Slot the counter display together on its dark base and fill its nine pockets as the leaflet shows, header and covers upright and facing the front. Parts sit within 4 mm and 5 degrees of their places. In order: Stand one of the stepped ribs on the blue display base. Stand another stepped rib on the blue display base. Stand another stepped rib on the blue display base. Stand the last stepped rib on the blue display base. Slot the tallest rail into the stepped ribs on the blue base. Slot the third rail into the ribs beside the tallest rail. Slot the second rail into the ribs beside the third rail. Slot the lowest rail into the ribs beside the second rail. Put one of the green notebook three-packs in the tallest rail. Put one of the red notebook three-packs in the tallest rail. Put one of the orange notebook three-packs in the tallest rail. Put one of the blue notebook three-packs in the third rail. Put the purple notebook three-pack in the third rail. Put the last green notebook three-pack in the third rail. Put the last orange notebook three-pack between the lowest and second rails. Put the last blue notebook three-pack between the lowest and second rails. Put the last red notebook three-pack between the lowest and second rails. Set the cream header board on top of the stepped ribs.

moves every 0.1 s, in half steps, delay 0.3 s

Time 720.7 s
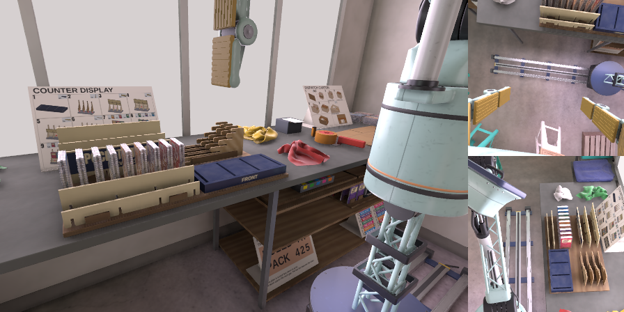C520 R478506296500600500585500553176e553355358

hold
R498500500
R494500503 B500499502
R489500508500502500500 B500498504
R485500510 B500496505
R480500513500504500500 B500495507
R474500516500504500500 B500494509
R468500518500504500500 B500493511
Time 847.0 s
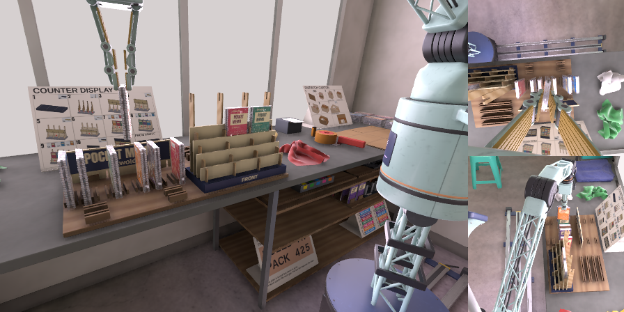C520 R433510405499600500405499469015e540377424

R553484503500540498500
R555490505500538498500
R559494506502538498500
R560498510502540498500
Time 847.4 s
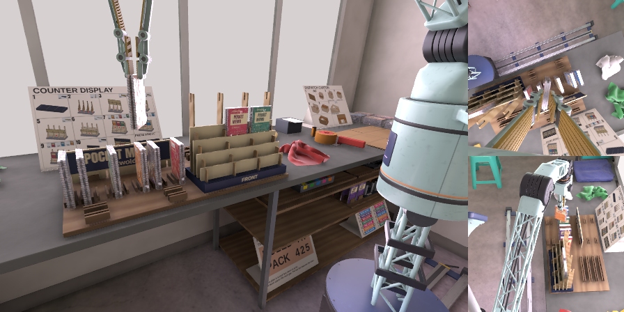C520 R442504404498600500400498498015e548367424

R563504516500540498500
R563506520500540498500
R562508524499538496500
R562510528499538496500
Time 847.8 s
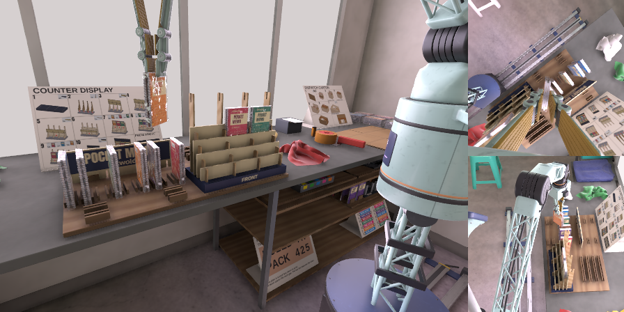C520 R454503406497600501404497526015e556358424

R561510534500540498500
R562508538500540498500
R558508543502538498500
R555510549501538496500
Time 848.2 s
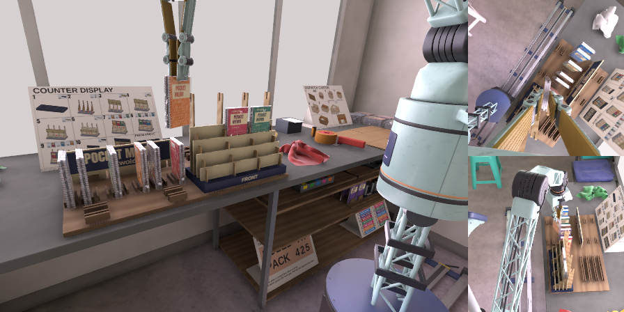C520 R467505411497600501415497553015e564351427

R550508554502536498500
R544508557500532498500
R526514543500520498500
R508518529
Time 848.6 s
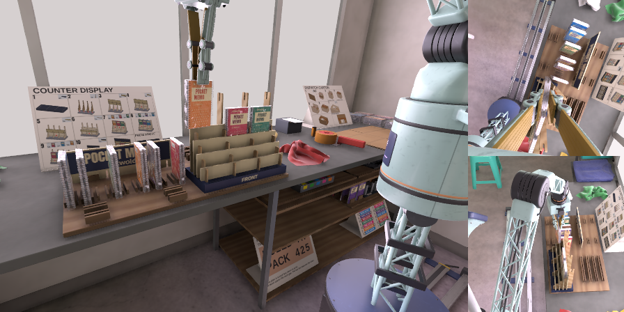C520 R479507420497600502434497575015e570346432

R500514512
R499504504
hold
R500500500502500500500
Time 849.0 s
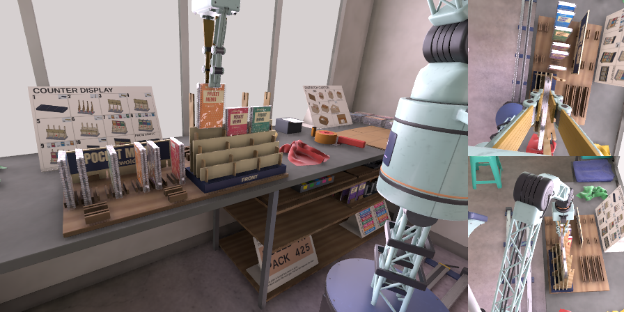C520 R485510429497600501446498584015e572344437

R500500500
hold
hold
R498504502
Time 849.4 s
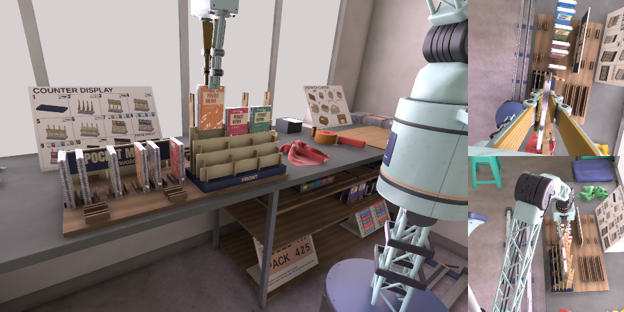C520 R485511430498600502446497584015e571344437

R498510502
R499518504
R499524504
R499528504
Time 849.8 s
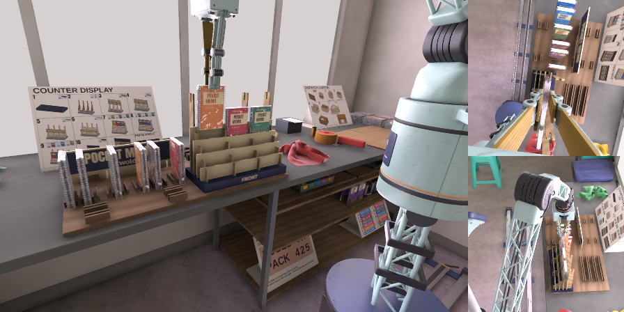C520 R485511430498600502446497584015e571345436

R498532502
R500534500
R500536500500500500500
R500538500
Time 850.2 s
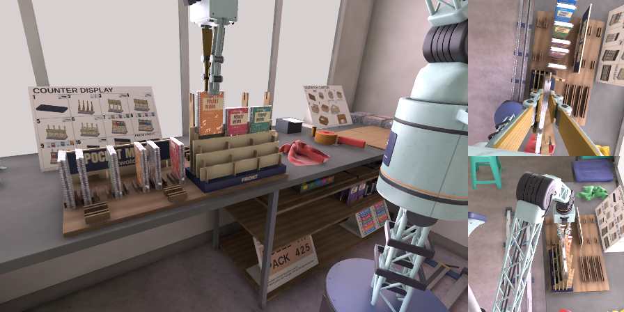C520 R484516431499600502446497584015e568347437

R500536500498500500500
R502528500
R502518500
R500508500500500500500
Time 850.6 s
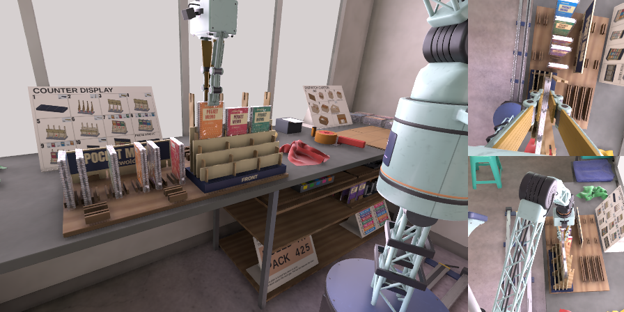C520 R484523431499600502446497584015e563351436

hold
hold
hold
R500500500500500500505
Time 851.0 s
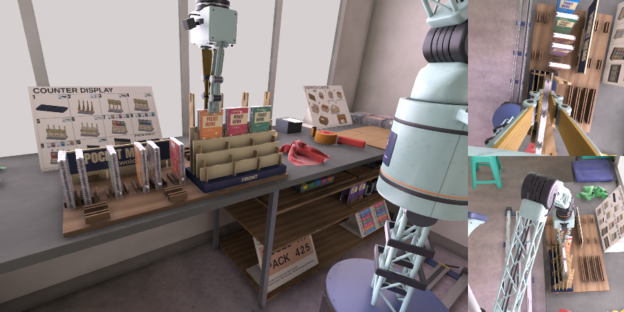C520 R484528430499600502446498584015e561353436

hold
hold
hold
R500498500
R500490500
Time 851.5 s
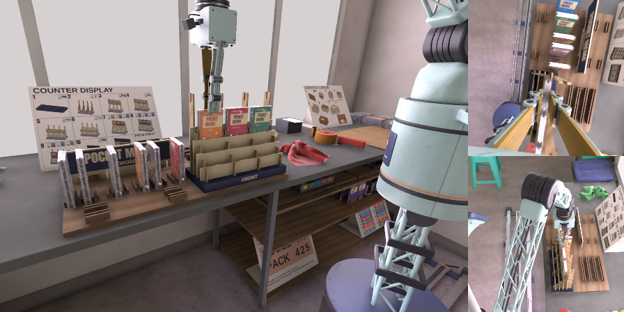C520 R484528431499600502446498584019e561353436

R500476500
R498448500500494500500
R492426501500486500503
R482422500500474498500
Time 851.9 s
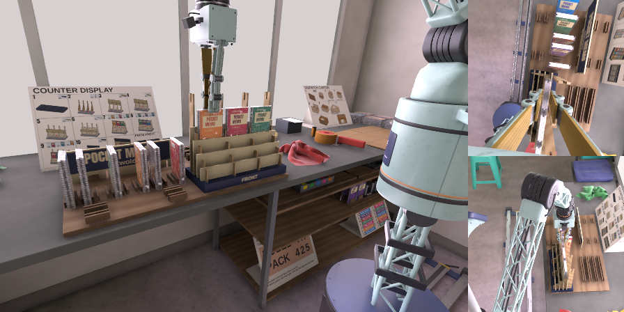C520 R484526431499600502446498584020e561352436

R471438498500466498500
R458458489500462498500
R453474484500462498500
R444492477500462500500
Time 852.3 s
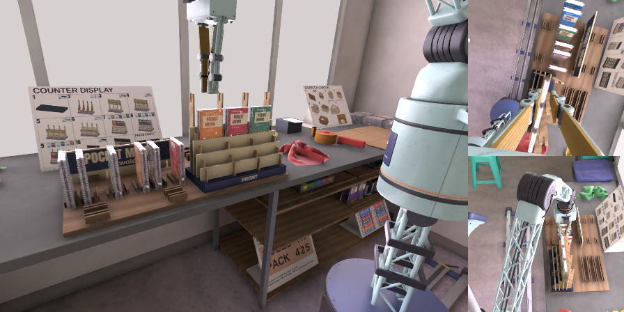C520 R482512431499600501435498576023e568347437

R436506472500460500500
R431516465500460500500
R426528461500462500500
R422540458500462502500
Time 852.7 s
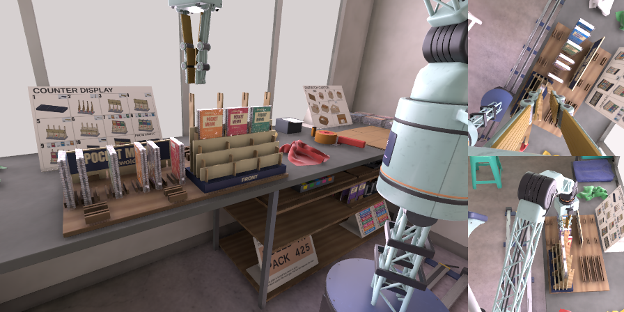C520 R472507427499600501417499556023e566349436

R417546455499462504500
R415552453499462504500
R413554451499462504500
R412558449499462504500
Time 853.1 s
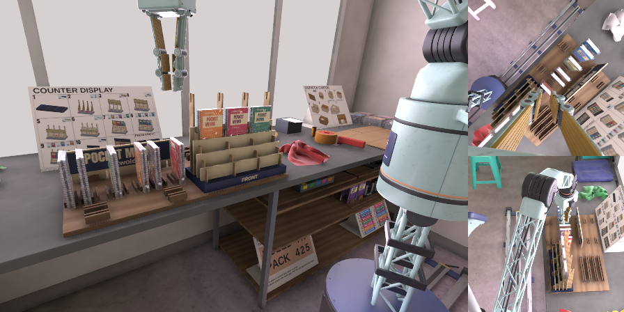C520 R457513419501600501405500530023e554360431

R413560451499464504500
R413560451499464504500
R411558451499464504500
R409556452499464506500
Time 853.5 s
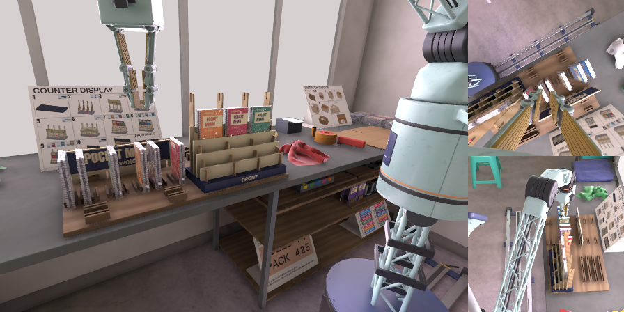C520 R439524408502600501400502503023e540377425

R409554454497464506500
R411548455497464506500
R414544457499464504500
R420536462499468504500
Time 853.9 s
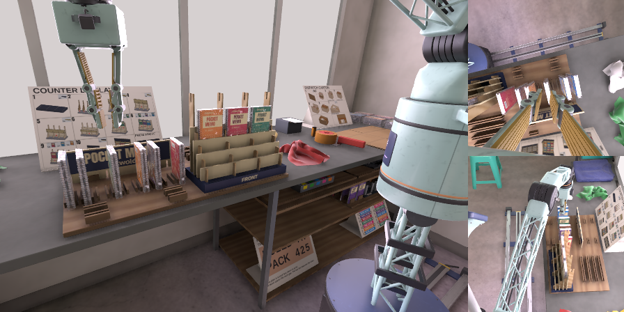C520 R421535398502600501403502477023e526399419

R427530467499470506500
R447518479497478506500
R466512484497486506500
R481506494499494504500
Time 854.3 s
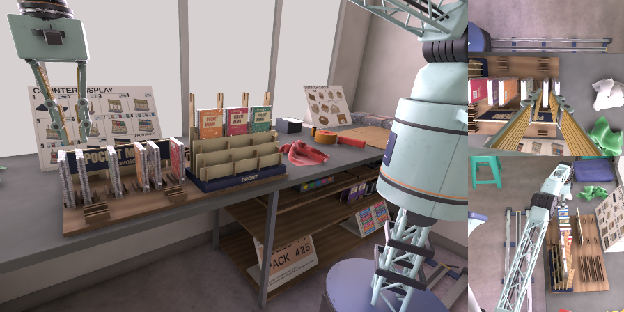C520 R404543390503600501411503454023e516427414

hold
hold
hold
R498508500
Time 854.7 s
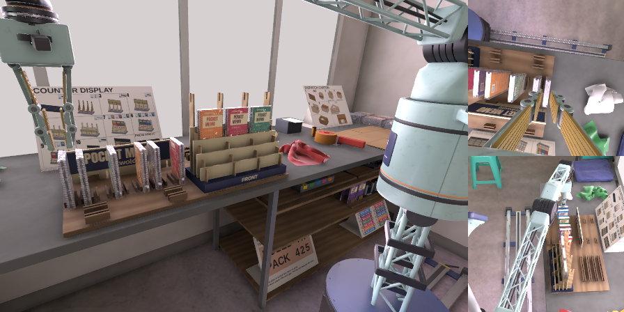C520 R398545388501600500416501446023e512442412

R498516500
R500528500
R500532500
R500528500
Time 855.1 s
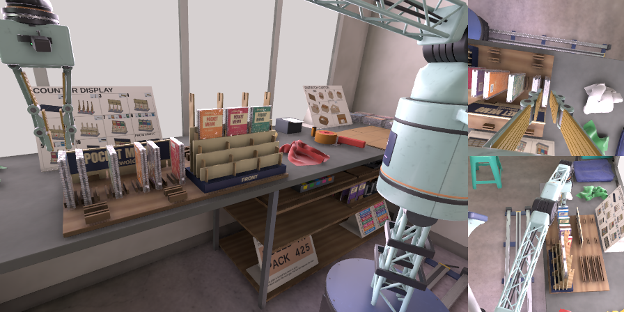C520 R398546388500600500416500446023e512441412

R498518500
hold
R500502500
R500500500
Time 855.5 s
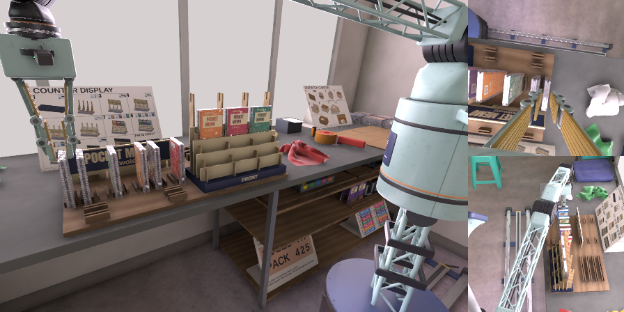C520 R398552388500600500416500446023e511444412

R500500500500500500490
hold
hold
hold
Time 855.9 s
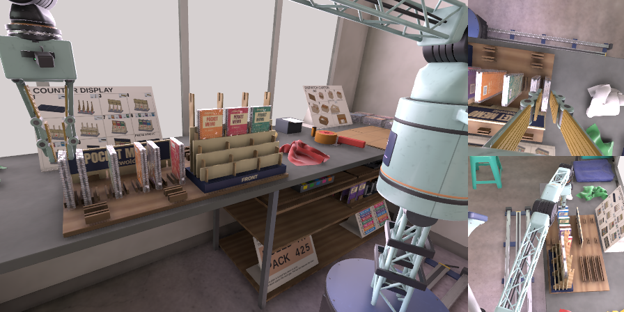C520 R398552388500600500416500446023e511445412

R500496500
R500478500
R500452500500500500497
R500418500
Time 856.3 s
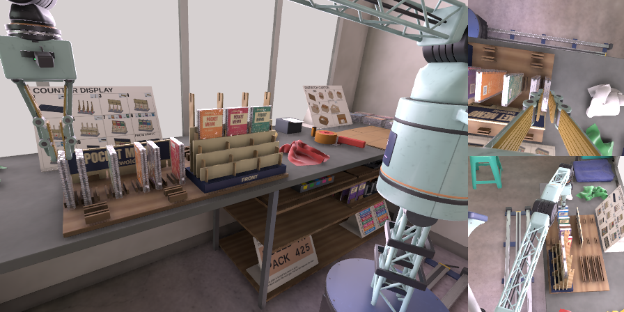C520 R398552388500600500416500446015e511445412

R500396500
R502386500500500500500
R504390497500504500500
R513404488500516500500
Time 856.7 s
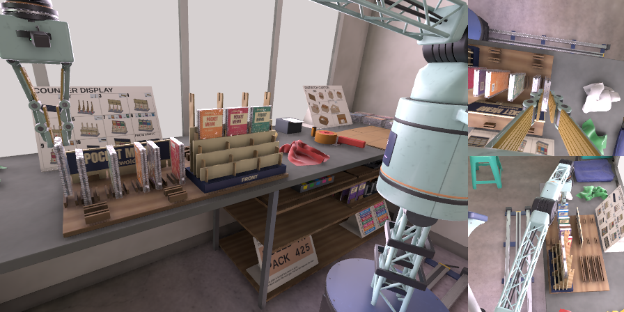C520 R398540388500600500416500446015e512440412

R526424480500528500500
R540444483500532500500
R551456491502530500500
R563466500502530500500
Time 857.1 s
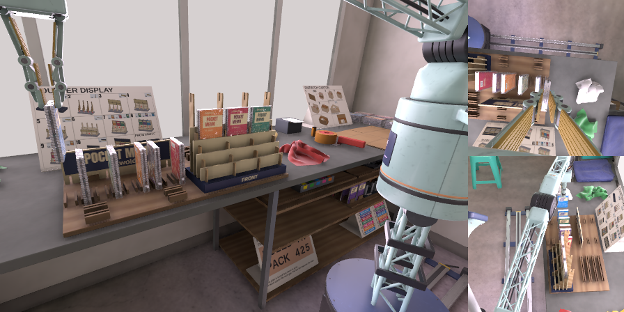C520 R399519386499600500412499453015e515429413

R575470504500530500500
R586476511500530500500
R595480520500530500500
R606486524500530500500
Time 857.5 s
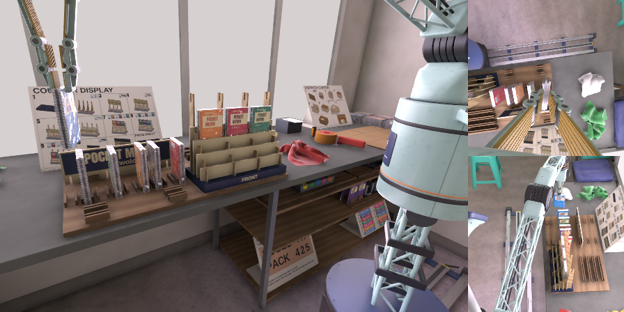C520 R411511385497600501403498474015e524407411

R611490532502530498500
R609494534501530496500
R608498536501528496500
R608500540501526496500
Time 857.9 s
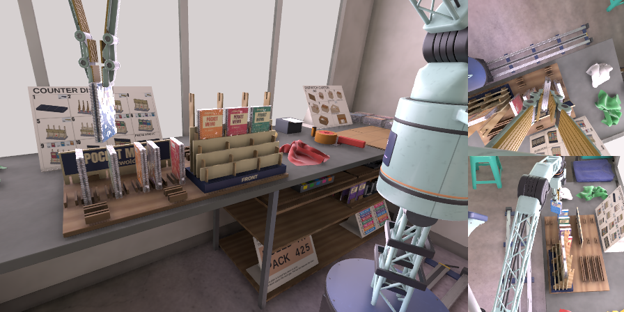C520 R431508389495600501400495496015e539381414

R606502540501526496500
R605506543501526496500
R605508544501524496500
R605508544501524496500
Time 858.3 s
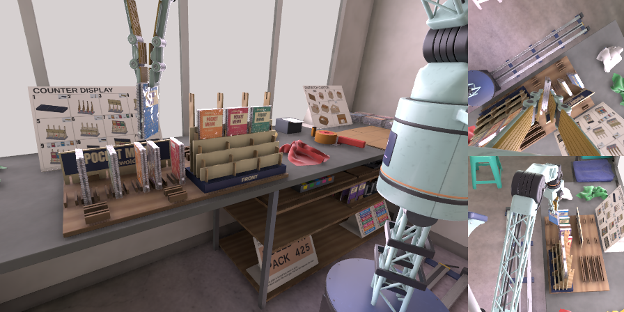C520 R454508397494600502401493516015e554362418

R603510547501526496500
R601510549501526496500
R600510551501526496500
R598512553501526496500
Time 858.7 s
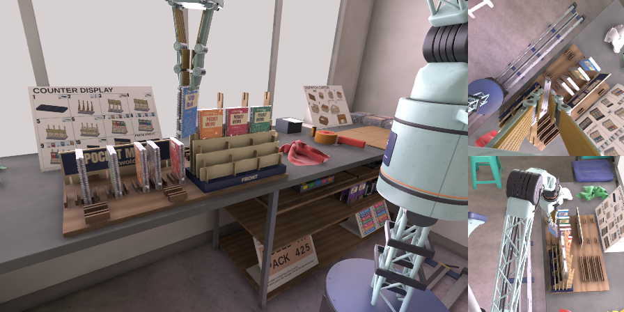C520 R476510406493600503406492534015e567349423

R598512555501526496500
R597512558501526496500
R595512562501528496500
R592512566501530496500
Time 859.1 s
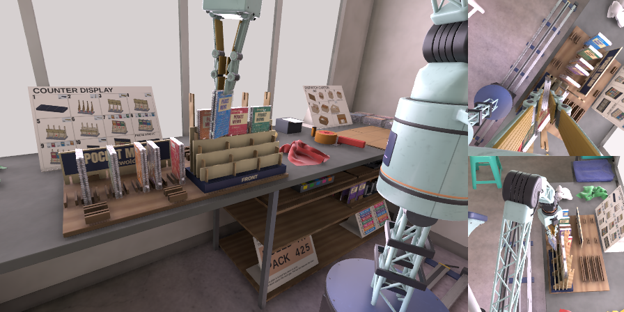C520 R497513417492600504414492551015e578341428

R588510571501534496500
R582508574502536498500
R569508576502534498500
R552508572504532497500
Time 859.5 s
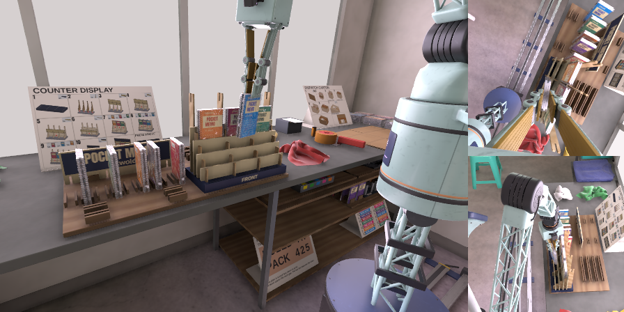C520 R516515431493600505427492568015e587334435

R526514555503522496500
R508518533
R498514516
hold
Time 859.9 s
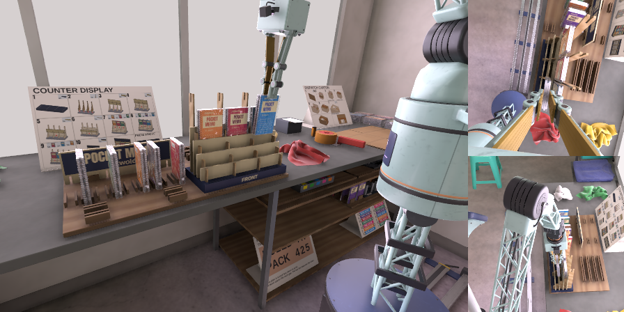C520 R530517446493600506445491583015e594330442

hold
hold
R496504503
R497510504
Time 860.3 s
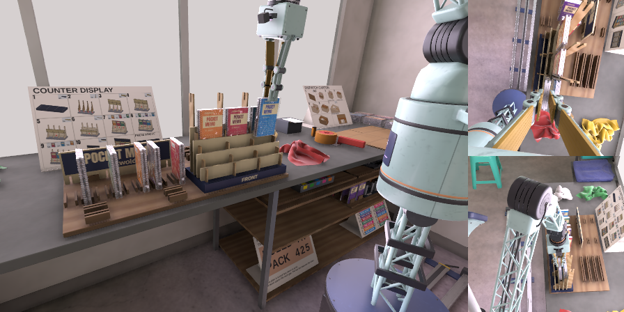C520 R530519449495600507446492584015e591332444

R497518504502500502500
R496524503
R498528500
R500532502502500502500
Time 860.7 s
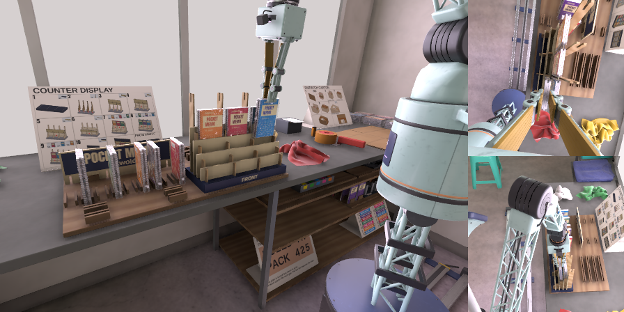C520 R529521449496600507446491584015e590332444

R502526500506500503500
R503518496511500507500
R503512496513500508500
R503512496513500508500
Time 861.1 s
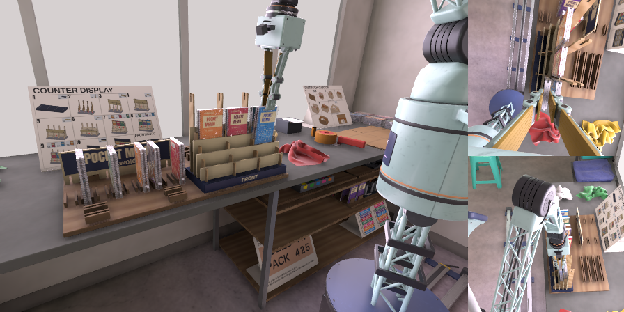C520 R529527450495599509446490584015e584336444

R502512498513500508500
R500510498515500508500
R500508498515500508500
R502506498517500510500
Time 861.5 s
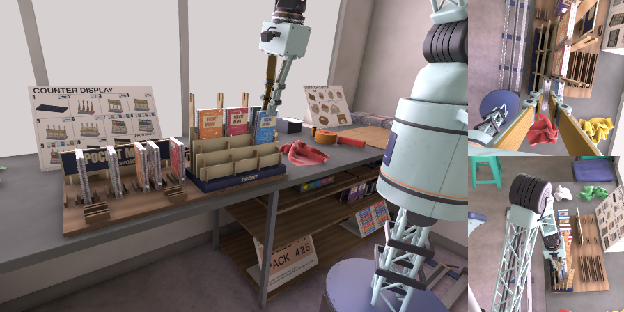C520 R530530449490598517447480583015e582337439

R498508498515500510500
R494512501507500505500
R495520505500500500500
R497520506496500497500
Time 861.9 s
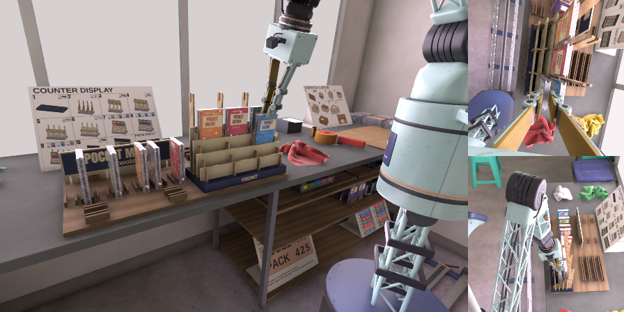C520 R530532448484595526448469580016e579339433

R498514502496500499500
hold
hold
R498504500
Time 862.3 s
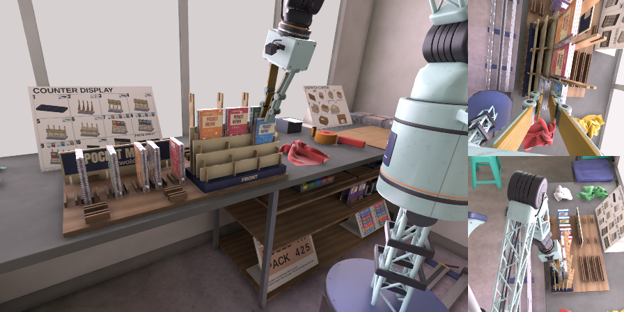C520 R529536449484595526448469580016e575342432

R498504502500500500510
R498504500498500498504
hold
R500504502
